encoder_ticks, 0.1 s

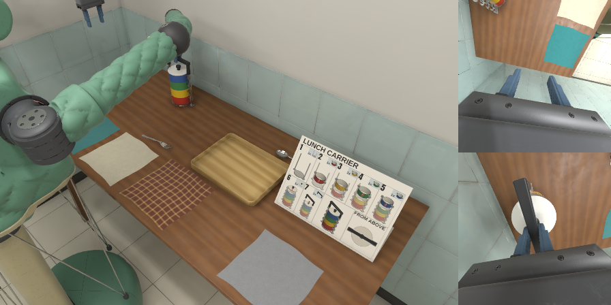R joints 100 -3 -116 56 115 -74 143, 929 195 1038, -2 1 -100, -100 0 2, 17. L joints 117 69 -101 116 104 -98 -43, 652 409 1260, 0 0 -100, -100 0 0, 55. Torso joints 751. Base. Camera -143 -1119 1931, 55 49 -68, 67 -75 -1
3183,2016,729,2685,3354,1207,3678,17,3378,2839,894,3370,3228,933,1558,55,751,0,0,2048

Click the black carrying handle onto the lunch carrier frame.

3187,2012,717,2684,3367,1212,3674,0,3379,2838,895,3369,3229,932,1558,55,750,0,0,2048
